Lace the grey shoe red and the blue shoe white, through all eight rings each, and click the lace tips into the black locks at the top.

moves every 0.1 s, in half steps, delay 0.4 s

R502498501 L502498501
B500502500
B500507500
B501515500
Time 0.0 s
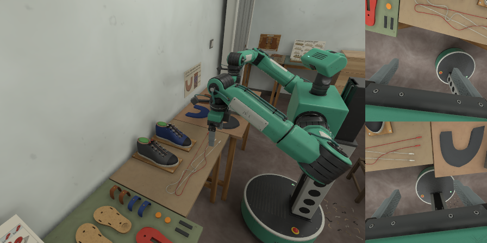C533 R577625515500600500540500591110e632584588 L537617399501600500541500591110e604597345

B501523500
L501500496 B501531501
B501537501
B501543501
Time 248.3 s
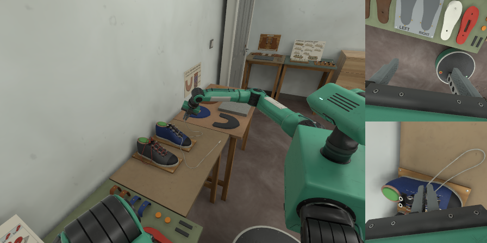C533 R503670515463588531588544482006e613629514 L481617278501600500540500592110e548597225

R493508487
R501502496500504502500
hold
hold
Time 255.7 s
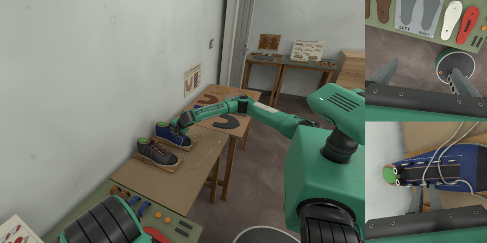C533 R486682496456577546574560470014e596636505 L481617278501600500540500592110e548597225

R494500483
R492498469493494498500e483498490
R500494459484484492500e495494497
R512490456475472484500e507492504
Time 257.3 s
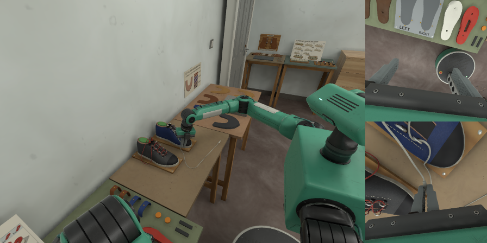C533 R506693469489599499591511540006e597636506 L481617278501600500540500592110e548597225

R544520446e500510498
R527518467e500502500
R502516501e498504499
R489514521
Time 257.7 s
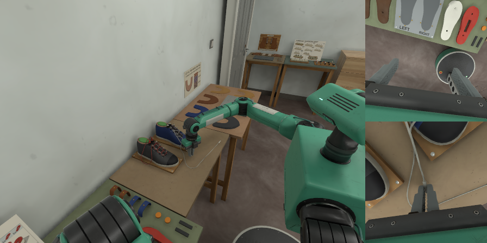C533 R518700457500600500581500559006e597640506 L481617278501600500540500592110e548597225

R487512522
R493510514
hold
R500500502
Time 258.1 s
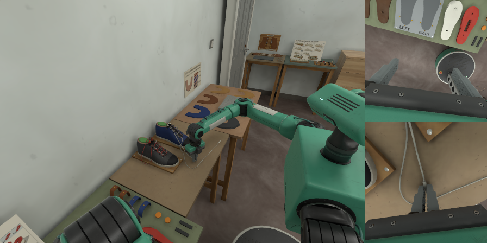C533 R519704455500600500581500559006e597641505 L481617278501600500540500592110e548597225

hold
hold
hold
R502500501500500500510
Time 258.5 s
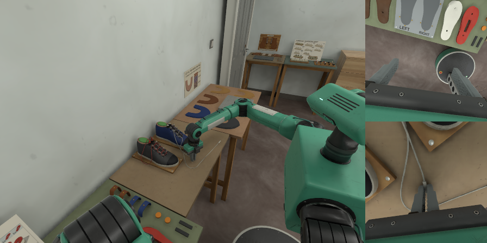C533 R518706457500600500581500559006e597641505 L481617278501600500540500592110e548597225

hold
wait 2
R500498502
R498496507
R495494512
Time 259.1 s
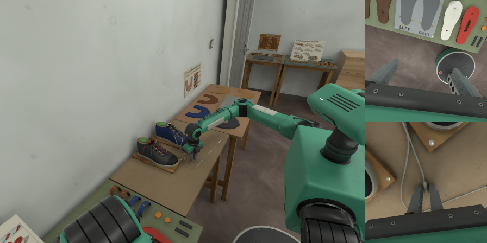C533 R518706457500600500581500559016e597641505 L481617278501600500540500592110e548597225

R490494517
R486496520
R488500517
R493504512
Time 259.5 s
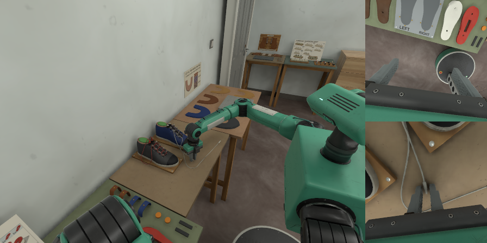C533 R517705457500600500581500559016e596641505 L481617278501600500540500592110e548597225

R498504507
hold
hold
hold
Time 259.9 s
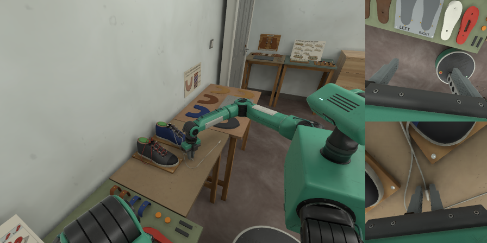C533 R515705461500600500581500559016e596641505 L481617278501600500540500592110e548597225

hold
hold
hold
hold
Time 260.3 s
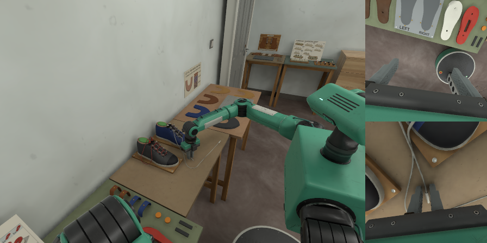C533 R514706462500600500581500559016e596641505 L481617278501600500540500592110e548597225

hold
hold
hold
hold
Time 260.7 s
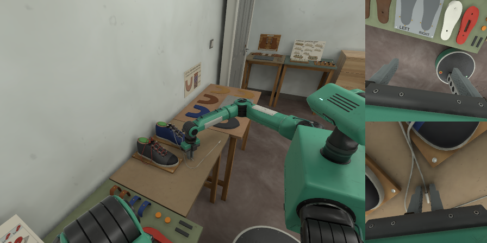C533 R514706462500600500581500559016e596641505 L481617278501600500540500592110e548597225

hold
hold
hold
hold
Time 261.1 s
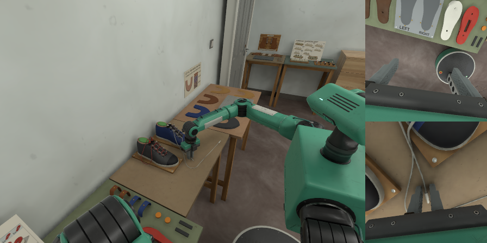C533 R514706462500600500581500559016e596641505 L481617278501600500540500592110e548597225

hold
hold
hold
hold
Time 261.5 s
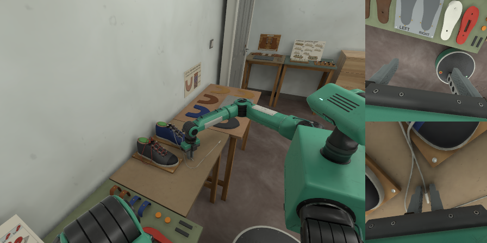C533 R514706462500600500581500559016e596641505 L481617278501600500540500592110e548597225

hold
hold
hold
hold
